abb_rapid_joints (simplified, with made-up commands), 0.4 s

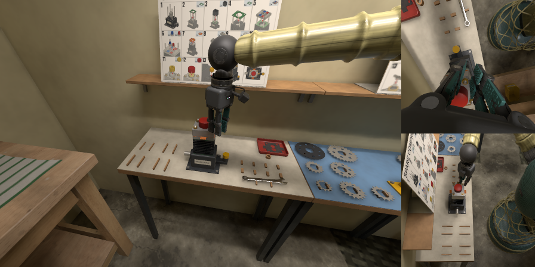R joints 136 34 67 114 -54 -80 20, 591 -49 221, 1 1 -100, -75 66 0, 19. Torso joints 443. Camera 139 1 509, 82 2 -57, 2 -100 0
MoveAbsJ [136.2,34.3,66.8,114.2,-53.9,-80.4,20.3], v10, fine, tool0;
g_MoveTo 19.3;
Set_torso [442.5];

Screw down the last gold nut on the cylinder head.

MoveAbsJ [129.2,36.1,74.1,112.3,-58.0,-86.1,-23.6], v80, fine, tool0;
